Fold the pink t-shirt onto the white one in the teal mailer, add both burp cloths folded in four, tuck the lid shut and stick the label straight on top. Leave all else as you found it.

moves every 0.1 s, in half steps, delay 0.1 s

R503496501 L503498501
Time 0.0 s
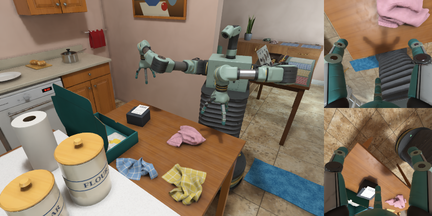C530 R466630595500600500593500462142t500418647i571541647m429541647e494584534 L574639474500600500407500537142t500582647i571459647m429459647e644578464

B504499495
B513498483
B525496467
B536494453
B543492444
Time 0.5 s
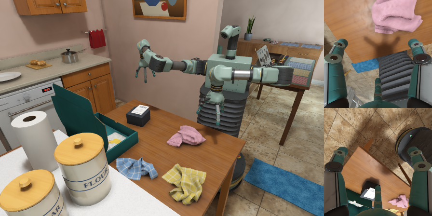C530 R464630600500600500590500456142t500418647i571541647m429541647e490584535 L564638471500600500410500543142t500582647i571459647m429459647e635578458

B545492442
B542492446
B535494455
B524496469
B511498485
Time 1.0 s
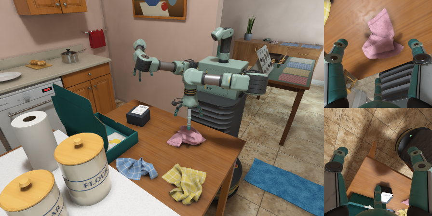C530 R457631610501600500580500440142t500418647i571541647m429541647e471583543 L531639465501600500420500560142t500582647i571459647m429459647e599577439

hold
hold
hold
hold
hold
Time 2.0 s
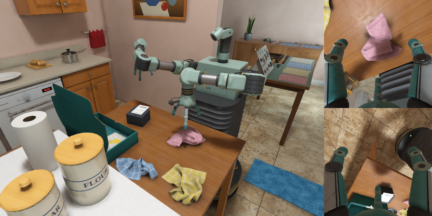C530 R457630611500600500579500439142t500418647i571541647m429541647e468584544 L529639465500600500421500561142t500582647i571459647m429459647e594578437

R433486464497488521500t500511500i490494500m510494500
R414482454496484529500t500509499i491495499m509495499
R402476446496482536500t500506500i491495500m509495500
R398474444495480538500t500505500i490495500m510495500 L503498501
R397470442493478539500t500505500i490494500m510494500
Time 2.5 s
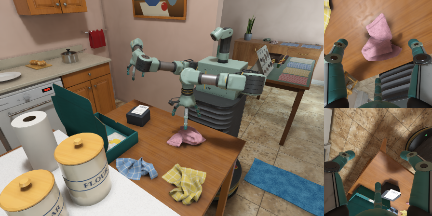C530 R441628603483599497584513447112t500434647i555532647m445532647e470584540 L529639465500600500421500561142t500582647i571459647m429459647e594578437

R396466440493478539500t500507500i490494500m510494500e503524483
R398464439493478539500t500508500i490494500m510494500e501530484
R399462437494480541500t500508500i490494500m510494500e499538485
R401460436494480541500t500508500i490494500m510494500e496542488
R404458434496480540500t500509500i490494500m511494500e493548495
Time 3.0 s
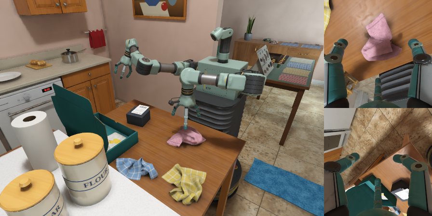C530 R419621591458590489584534459082t500445647i540523647m460523647e471587537 L529639465500600500421500561142t500582647i571459647m429459647e594578437

R406456433497482539500t500509500i489494500m511494500e493556495
R408456432501486538500t500511500i489494500m511494500e493568495
R410452431503490537500t500512500i489494500m511494500e491576500
R411448430503492537500t500512500i494496500m505497500e491570504
R414444431505494536500t500512500i495497500m505497500e491564509
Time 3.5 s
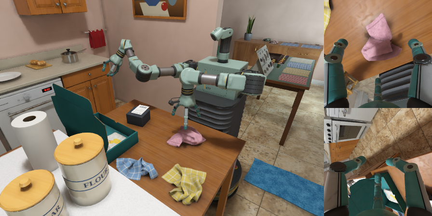C530 R398612577438577484577555468047t500461647i525514647m476514647e470598536 L529639465500600500421500561142t500582647i571459647m429459647e594577437

R416442430505494536500t500513500i496498500m504498500
R419438431505494536500t500503499i494497498m506496498
R419434431505494536500t500512496i482490492m518490492
R420430430502494535500t500502499i497498499m503498499
R423426431502494535500t500511497i491495496m509495496
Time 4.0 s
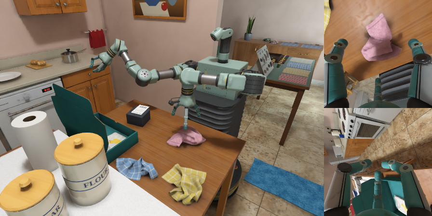C530 R379600563423561483563573474018t500477645i512507643m488507643e468606538 L529639465500600500421500561142t500582647i571459647m429459647e594578437

R425424430502494535500t500499502i509505504m491505504
R427422431505494536500
R430420432505496536500
R434420435505496536500
R444428443504496530500
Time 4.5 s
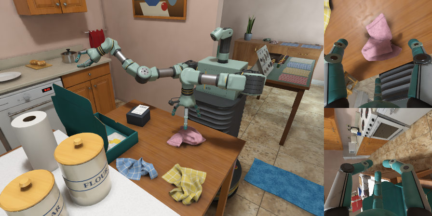C530 R363585548412543481546586479028t500477646i519511646m481511646e468602539 L529639465500600500421500561142t500582647i571459647m429459647e594578437

R458440456503496523500
R476460474501498515500
R490476489
hold
hold
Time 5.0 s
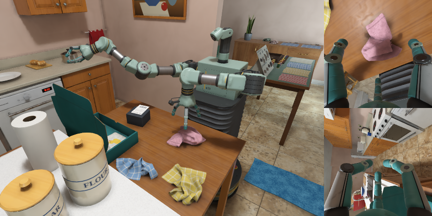C530 R355576541407532479536591481029t500477647i520511647m480511647e468596541 L529639465500600500421500561142t500582647i571459647m429459647e594578437

hold
R505496502501500502500
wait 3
R504496500
hold
R507494501
R507492501
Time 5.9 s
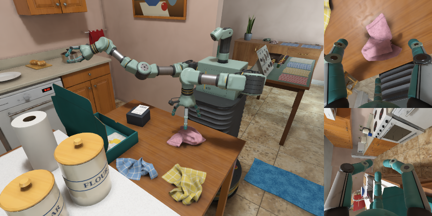C530 R355576541407531480535592481029t500477647i520511647m480511647e468596540 L529639465500600500421500561142t500582647i571459647m429459647e594578437

hold
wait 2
R505496502
R505494502
R505490506503502501500
R504482512509504504500
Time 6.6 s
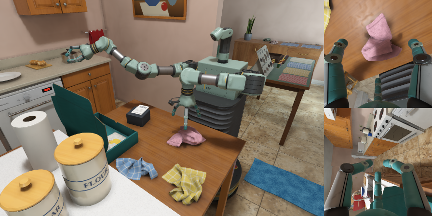C530 R355576541407531480535592481029t500477647i520511647m480511647e468596540 L529639465500600500421500561142t500582647i571459647m429459647e594578437

R504472521515508508500
R503460528523512511500
R503448537530514512500e495490516
R504438543538518514500e493492521
R507426550545522518500e491492522
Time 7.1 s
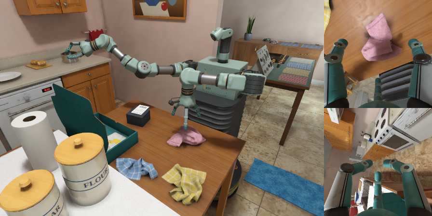C530 R355569546404528490529596493029t500477647i520511647m480511647e468594541 L529639465500600500421500561142t500582647i571459647m429459647e594578437

R510416551551524521500e493492521
R514404551557528525500e489488523
R518396549563530527500e490488525
R522388545567532527500e492486529
R529384539572534529500e490488530
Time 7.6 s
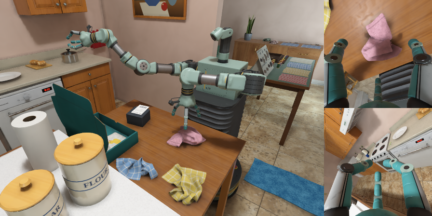C530 R356551557402512516516595526029t500477647i520511647m480511647e466592546 L529639465500600500421500561142t500582647i571459647m429459647e594578437

R533382530575534529500e490488530
R538384517580534529500e492494529
R538386505581536529500e495490530
R540392491583536528500e496492529
R539404480583534528500e492494529
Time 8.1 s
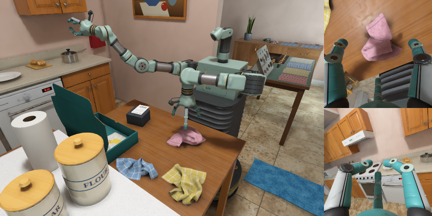C530 R363527562410478537512570570029t500477647i520511647m480511647e464590552 L529639465500600500421500561142t500582647i571459647m429459647e594577437

R538416470584534525500e494498528
R534430461583532523500e492498529
R528444453580532521500e496496527
R523460448578530517500e495500525
R516474447574528514500e494498523
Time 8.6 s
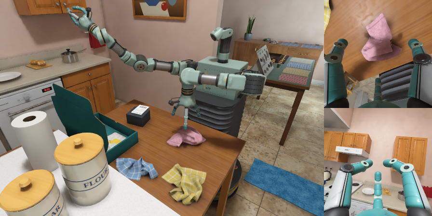C530 R369511554425443533524523594029t500477647i520511647m480511647e463589558 L529639465500600500421500561142t500582647i571459647m429459647e594578437

R512488449569524512500e492504524
R507496452564522511500e495502521
R504504458555520508500e496502518
R502508463548518507500e497500513
R499510471540516504500e499498512
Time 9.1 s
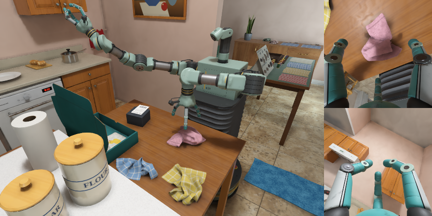C530 R370509543434426515540482590029t500477647i520511647m480511647e461589563 L529639465500600500421500561142t500582647i571459647m429459647e594578437

R499510476533512504500
R501508484526508503500
R503506492516506501500
R504502496
hold
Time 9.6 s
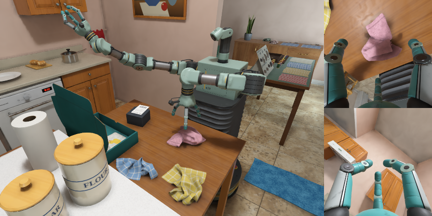C530 R368511539436423504547466581029t500477647i520511647m480511647e461590566 L529639465500600500421500561142t500582647i571459647m429459647e594578437

hold
hold
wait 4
R511498504
R513498503
hold
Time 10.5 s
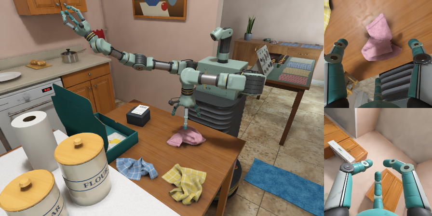C530 R368511538436423504547465581029t500477647i520511647m480511647e461590566 L529639465500600500421500561142t500582647i571459647m429459647e594578437

hold
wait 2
R508496503
R509494504501502502500
R513492509503504505500
R520488513507510510500
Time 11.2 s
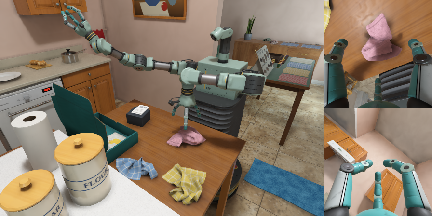C530 R369511539437423504548465580029t500477647i520511647m480511647e461590567 L529639465500600500421500561142t500582647i571459647m429459647e594578437

R527482518510514515500
R535478521514518520500
R543474523517522525500
R553474521520526530500
R560472517523528533500
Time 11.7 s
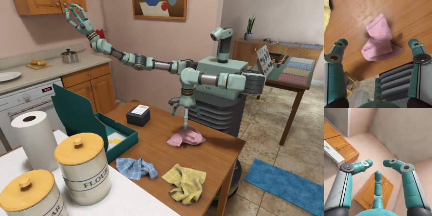C530 R374507542447415504561465571029t500477647i520511647m480511647e460591570 L529639465500600500421500561142t500582647i571459647m429459647e594578437

R569474512526530538500
R577478506530530543500e495510525
R583484496535530547500e495510525
R585492487539530550500e497510526
R589504476542528553500
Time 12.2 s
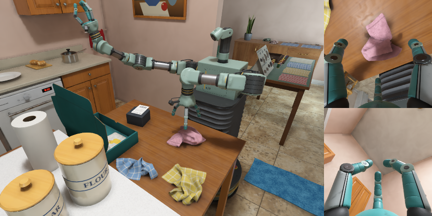C530 R389503543473404494583473549029t500477647i520511647m480511647e459593576 L529639465500600500421500561142t500582647i571459647m429459647e594578437

R589518464545526554500
R588532456549524554500
R585546451551520553500e499506534
R578562445555518551500e500512531
R570576443557514547500
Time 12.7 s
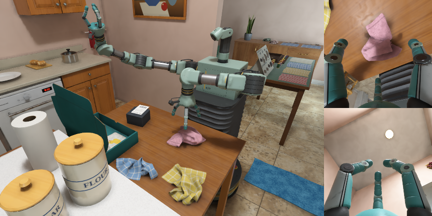C530 R406508534504407464596494528029t500477647i520511647m480511647e459594585 L529639465500600500421500561142t500582647i571459647m429459647e594578437

R558590446558512545500
R551600450559510542500
R541606457559510538500
R533608463556508532500e502508526
R525606470554506527500e501508520
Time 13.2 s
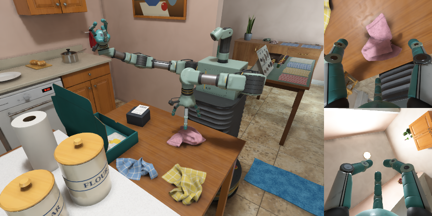C530 R417529523524433429597512521029t500477647i520511647m480511647e460596594 L529639465500600500421500561142t500582647i571459647m429459647e594578437

R518602478550506524500e502508517
R514594484546504520500e504506516
R511584490539504516500
R508570494533502512500
R506554499527502509500
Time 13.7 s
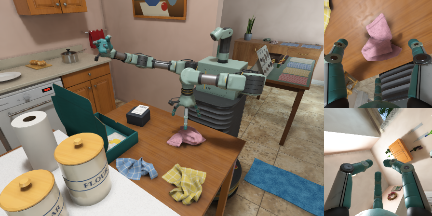C530 R419552518528465411595519523029t500477647i520511647m480511647e461598601 L529639465500600500421500561142t500582647i571459647m429459647e594578437

R504538500519502506500
R504522500512502505500
hold
hold
hold
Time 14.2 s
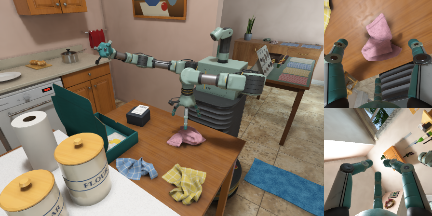C530 R419557518528474408595520524029t500477647i520511647m480511647e462598602 L529639465500600500421500561142t500582647i571459647m429459647e594578437

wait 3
R504496500
hold
hold
R504496498
R513502489505498502500
R528514470512492505500
R551532445523486511500
R576554419535480516500
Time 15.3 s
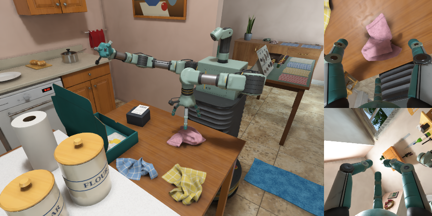C530 R420558516530477407595521525029t500477647i520511647m480511647e461598601 L529639465500600500421500561142t500582647i571459647m429459647e594578437

R598576402546474524500
R616598393556468532500
R629616395564466539500
R636632405572464546500
R633642422576464554500
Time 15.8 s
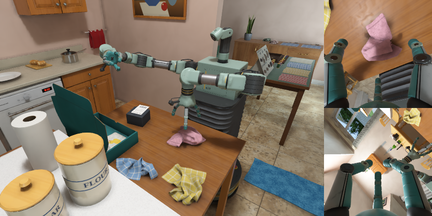C530 R439576497548513413584524549029t500477647i520511647m480511647e460595592 L529639465500600500421500561142t500582647i571459647m429459647e594578437

R622646444580466561500
R605642463578468566500
R583630483575472570500
R560614499568476573500
R538596510561480572500
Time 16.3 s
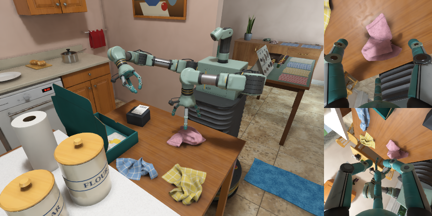C530 R463607486546572449559518578029t500477647i520511647m480511647e461586579 L529639465500600500421500561142t500582647i571459647m429459647e594578437

R521576516552482568500e519456439
R508556516543486563500e519460444
R501538515534488555500e517468453
R497522513527490545500e514474462
R496512511519494533500e512482470
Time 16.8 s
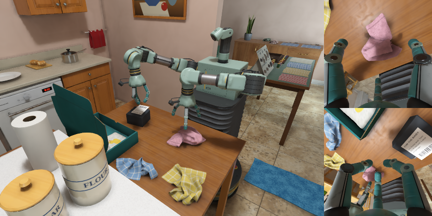C530 R466625489506599487541510590029t500477647i520511647m480511647e465575567 L529639465500600500421500561142t500582647i571459647m429459647e594577437

Re508488480
R502502504505498511500
hold
R503498501
R503496501500500500500
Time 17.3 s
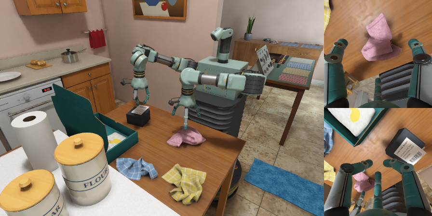C530 R465626491495600493538508592029t500477647i520511647m480511647e466573565 L529639465500600500421500561142t500582647i571459647m429459647e594578437

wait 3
R503498501
hold
hold
R509500496 L509498500500494500500t500493500i494503500m506503500
R516502492 L513498500500486500500t500488500i489506500m511506500
R528506484502500499500 L522498500500474500500t500489500i490506500m510506500
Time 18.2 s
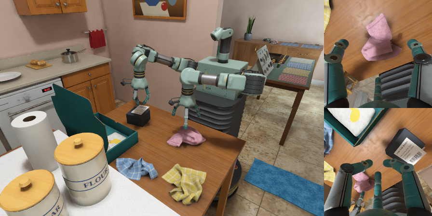C530 R465627490495600493538508592029t500477647i520511647m480511647e466574565 L529639465500600500420500560140t500578647i567461647m433461647e594578437

R536508478 L528498502500466500500t500491500i491506500m509506500
R541512475 L531500500500462500500t500494500i491506500m509506500
R541512475502500499500 L532500502500460500500t500495500i490506500m510506500
R541512475 L532502502500458500500t500495500i490505500m510505500
R541512475503500496500 L532502502500458500500t500493500i490505500m510505500
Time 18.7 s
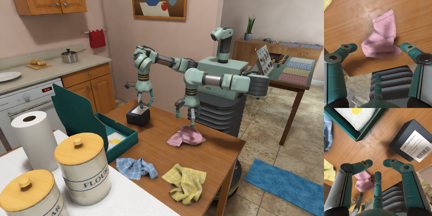C530 R472629486495600495538507592029t500477647i520511647m480511647e467574560 L534639465500600500408500538106t500564647i552470647m448470647e597578435

R540514478 L530502503500458500500t500492500i490505500m510505500
R540516478 L530502503500458500500t500492500i490506500m510506500
R538516478502500499500 L529504504500458500500t500492500i490506500m510506500
R539516476502500499500 L529504504500458500500t500491500i490506500m510506500
R538516477504500498500 L527504504500458500500t500491500i489506500m511506500
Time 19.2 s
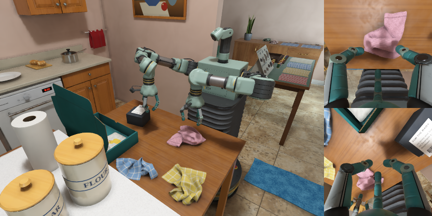C530 R479633481497600496539505592029t500477647i520511647m480511647e468575553 L540640465500600500400500509076t500553647i537478647m463478647e602580432

R538514477 L524504504500458500500t500489500i489506500m511506500
R536516478 L523506506500460500500t500488500i489507500m511507500
R535516480501500497500 L522506504500460500500t500488500i489506500m511506500
R533518481 L521506507500458500500t500487500i495503500m505503500
R533516481504500498500 L519506506500458500500t500487499i496503499m504503499
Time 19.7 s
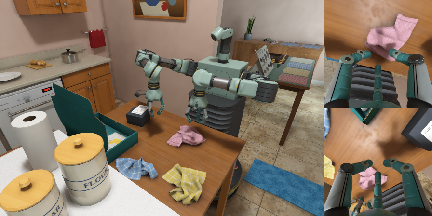C530 R486636476498600498539503592029t500477647i520511647m480511647e470577546 L545642466500600500402500480041t500535647i522487647m478487647e605582430

R533518481 L518506509500458500500t500495499i497502499m503502499
R533518481504500498500 L517506507500458500500t500493497i487507495m513507495
R531518482 L515508508498458501500t500497500i499500500m501500500
R530518483 L513508509498460501500t500497501i502499501m498499501
R530518483 L512508510500460500500t500498501
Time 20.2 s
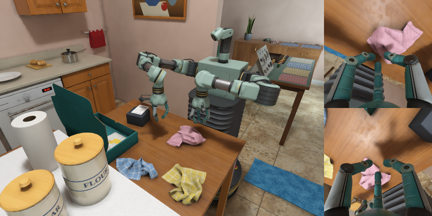C530 R493641472499600500539500592029t500477647i520511647m480511647e472579540 L548644467500600500412500452022t500523646i515491645m485491645e606585429

R528520484 L511508513500458500500t500496499i495503498m505503498
R528520484 L510512511500458500500t500499500i501500500m499499500
R528520484 L510514511500458500500
R528522484 L510516511500458500500
R526522485 L510516511500458500500m498499501
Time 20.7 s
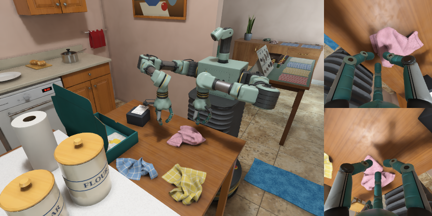C530 R498645468500600500539500592029t500477647i520511647m480511647e474582535 L550646469500600500430500428025t500522646i517490646m483490646e606589428

R526522485 L508518512500458500500
R526522485 L509518513500460500500
R524524486 L509520513500460500500
R525524487 L508520512500458500500
R523524488 L508522512500458500500
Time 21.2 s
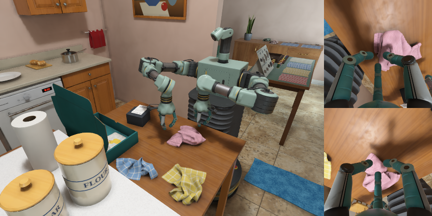C530 R503650465500600500539500592029t500477647i520511647m480511647e476585530 L551650471500600500454500411027t500522646i518490646m481489647e606594428

R523524488 L508524512500458500500
R522526487 L509526513500458500500
R521526487 L508526512500458500500
R521526487 L508526512500458500500e498544496
R520526490 L506526513500460500500
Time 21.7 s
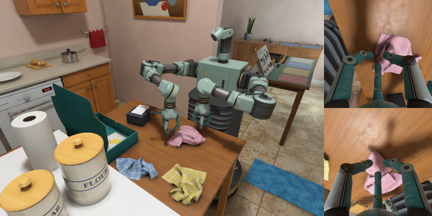C530 R507656462499600500539500592029t500477647i520511647m480511647e478589526 L553656473500600500483500401027t500522646i518490646m481489647e605600427

R518520491 L504522513500466500500
R513518494 L505518511500474500500
L504510507500484500500
hold
hold
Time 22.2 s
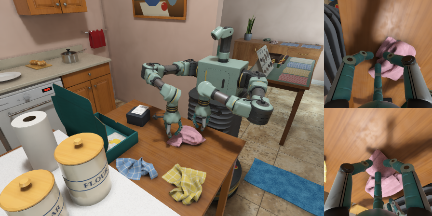C530 R510660460500600500539500592029t500477647i520511647m480511647e479591523 L553660475500600500503500400027t500522646i518490646m481489647e604606427

hold
hold
hold
hold
R499498503 L502496504
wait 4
R504502503 L501502502
R504508503 L501506502
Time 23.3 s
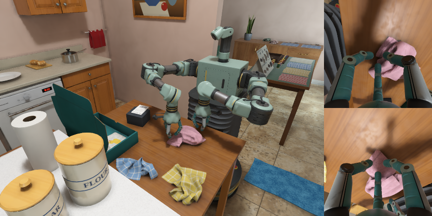C530 R509660460500600500539500592029t500477647i520511647m480511647e479592523 L553660475500600500504500400027t500522646i518490646m481489647e604606427

R504516503 L500514500
R505520502 L500520500
R505524502 L500526500
R506526504 L500526500
R506526504 L500526500
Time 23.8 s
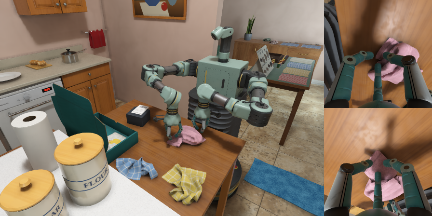C530 R510664460500600500539500592029t500477647i520511647m480511647e479594522 L553664475500600500504500400027t500522646i518490646m481489647e604609427

R506526504 L500526500
R506526504 L500528500
R505526502 L497526499
R505520502 L497522499
R505516502 L498516501
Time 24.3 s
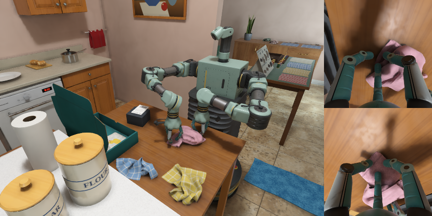C530 R511670460500600500539500592029t500477647i520511647m480511647e479598522 L553670474500600500504500400027t500522646i518490646m481489647e604613428

L501510502
hold
R501502502
Rm498501501
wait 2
R499500503500500500500
Rt500505500i496497500m503498501 Lt500496500i496502500m504503500
R499502503
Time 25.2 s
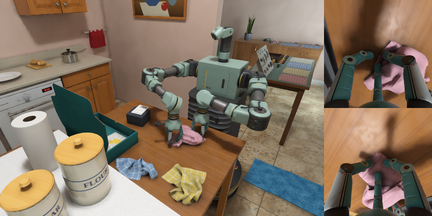C530 R512672460500600500539500592029t500477647i520511647m481511646e479599521 L553672474500600500504500400027t500522646i518490646m481489647e604614428

Rt500505500i495497500m504498500 Lt500496500m504503500
Rt500505500i495498500m504497500 Lt500496500i496502500m505503500
Rt500505500i495498500m504498500 Lt500496500i496502500m505503500
Rt500505500i495497500 Lt500496500m505503500
Rt500505500i495497500m503498501 Lt500496500i496502500m505503499
